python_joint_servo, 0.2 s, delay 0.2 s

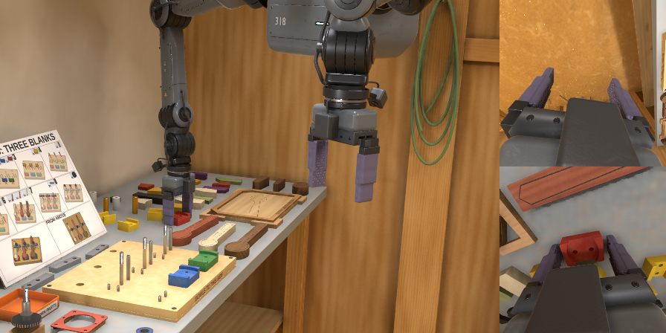R joints 31 80 -120 96 -1 -15 -19, 73 -515 875, 1 0 -100, 91 41 1, 78. L joints -35 111 16 133 -63 -1 142, 317 378 1194, 0 0 -100, 0 -100 0, 94. Torso joints 757. Base. Camera 1069 1159 1456, -58 -78 -22, -81 59 4
right.servo_j([0.545, 1.405, -2.098, 1.684, -0.017, -0.257, -0.335])
right.gripper.move(0.078)
left.servo_j([-0.612, 1.938, 0.280, 2.318, -1.105, -0.017, 2.476])
left.gripper.move(0.094)
torso.move(0.757)
base.move(0.000, 0.000, 0.000)

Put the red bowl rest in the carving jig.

right.servo_j([0.544, 1.406, -2.097, 1.685, -0.018, -0.257, -0.335])
right.gripper.move(0.038)
